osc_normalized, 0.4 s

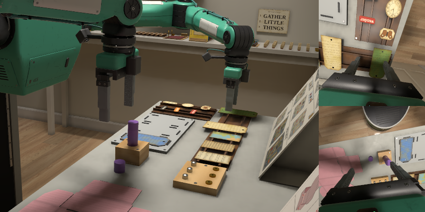R 469 -256 138, 0 0 -100, 0 100 0, 110. L 638 225 43, -1 0 -100, 1 100 0, 71. Base. Camera 814 -1004 393, -31 91 -29, 94 33 5

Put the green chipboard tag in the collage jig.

[0.000, 0.000, 0.000, 0.000, 0.000, 0.000, -1.00, 0.090, 0.163, -0.004, -0.005, -0.007, -0.015, -0.29, 0.000, 0.000, 0.000]
